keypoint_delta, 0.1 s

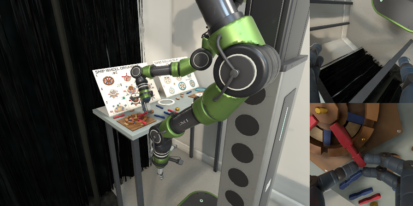R -56 402 910, 9 99 12, -30 -9 95, 6, tips 0 -13 129, 12 12 131, -12 7 130. L 36 517 631, 22 72 66, -41 68 -61, 126, tips 0 75 145, 12 -74 147, -12 -74 147. Base. Camera 1225, -1 35 94, 100 4 0

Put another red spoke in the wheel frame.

R500503500499499504501500495t500501500i500497499m500500500 L500500500 B500500500
